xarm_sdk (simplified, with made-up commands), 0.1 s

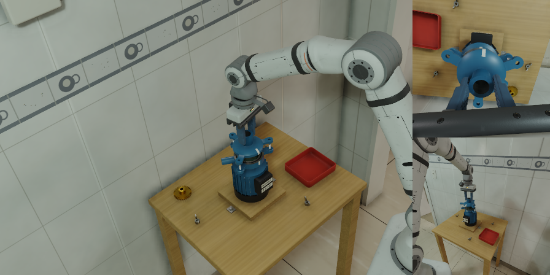R 599 -77 265, 0 0 -100, 14 99 0, 36. Base. Camera 43 847 1210, 46 -60 -65, -85 -52 -11
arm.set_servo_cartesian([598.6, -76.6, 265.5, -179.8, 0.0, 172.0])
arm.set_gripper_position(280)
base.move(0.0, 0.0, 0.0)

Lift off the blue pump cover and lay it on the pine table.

arm.set_servo_cartesian([582.9, -41.6, 277.2, -179.8, 0.1, 172.1])
arm.set_gripper_position(203)
